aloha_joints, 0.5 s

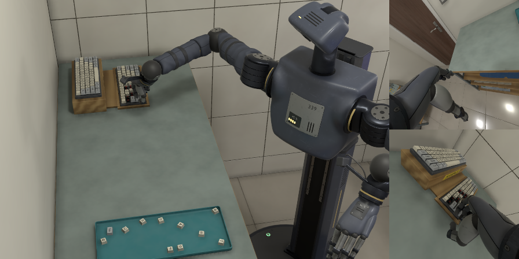R joints 105 120 -110 112 44 -96 104, 213 -680 57, 0 -1 -100, -36 -93 1, 9, tips 18 30 106, 18 64 108, 6 44 73, -10 40 65, -21 39 59. L joints 80 83 -59 125 77 -80 41, 460 351 223, 0 0 -100, -100 0 0, 96, tips 15 12 123, 21 -106 124, 4 -106 125, -13 -107 122, -28 -104 102. Torso joints 679. Base. Camera 1396 694 1284, -59 -54 -61, -68 74 1
[1.391, 1.454, -1.025, 2.175, 1.340, -1.395, 0.716, 1.00, 0.015, 0.012, 0.123, 0.021, -0.106, 0.124, 0.004, -0.106, 0.125, -0.013, -0.107, 0.122, -0.028, -0.104, 0.102, 1.834, 2.086, -1.922, 1.947, 0.770, -1.667, 1.816, 0.09, 0.018, 0.030, 0.106, 0.018, 0.064, 0.108, 0.006, 0.044, 0.073, -0.010, 0.040, 0.065, -0.021, 0.039, 0.059, 0.679, 0.000, 0.000, 0.000]

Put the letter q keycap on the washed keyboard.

[1.387, 1.456, -1.028, 2.176, 1.337, -1.389, 0.717, 1.00, 0.015, 0.012, 0.123, 0.021, -0.106, 0.124, 0.004, -0.106, 0.125, -0.013, -0.107, 0.122, -0.028, -0.104, 0.102, 1.861, 1.930, -2.024, 2.179, 0.774, -1.692, 1.891, 0.09, 0.017, 0.030, 0.106, 0.017, 0.064, 0.108, 0.006, 0.044, 0.074, -0.010, 0.041, 0.066, -0.021, 0.039, 0.059, 0.680, 0.000, 0.000, 0.000]
